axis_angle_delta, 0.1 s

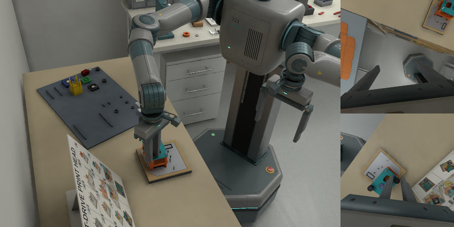R 721 54 101, 0 2 -100, 99 10 0, 27. L 454 347 251, 0 0 -100, 0 -100 0, 128. Base. Camera 1342 647 1043, -58 -49 -66, -67 74 4

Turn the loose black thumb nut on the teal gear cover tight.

right position: -0.2 -0.2 0.1; rotation: 0.00 -0.01 1.00 36.5; gripper: 3.4
left position: 0.0 0.0 0.0; rotation: 0.58 -0.81 0.07 0.1
base: 0.0 0.0 0.0
